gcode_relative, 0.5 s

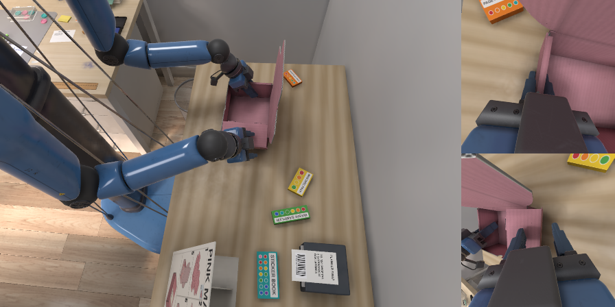R 458 -38 833, 44 42 -80, 9 -90 -42, 55. L 482 223 767, 52 -6 -85, -13 -99 0, 14. Base. Camera 430 -447 1591, -4 45 -89, 100 -1 -5

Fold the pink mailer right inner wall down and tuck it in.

T1 G91 G1 X3.5 Y43.8 Z-5.5 A-6.0 B-2.0 C-3.3 S55.4
T2 G91 G1 X0.0 Y0.0 Z0.0 A0.0 B0.0 C0.0 S9.8
